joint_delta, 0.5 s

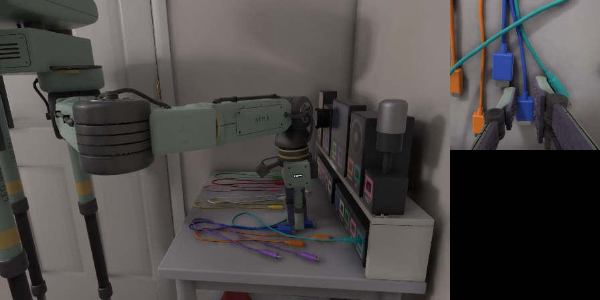R joints 54 91 -92 107 87 -85 49, 733 -9 21, 8 0 -100, -6 100 0, 19. Torso joints 616. Base. Camera 659 -620 350, -14 96 -26, 99 13 -4

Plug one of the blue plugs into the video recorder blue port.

R427537543461528477558481 B500500500
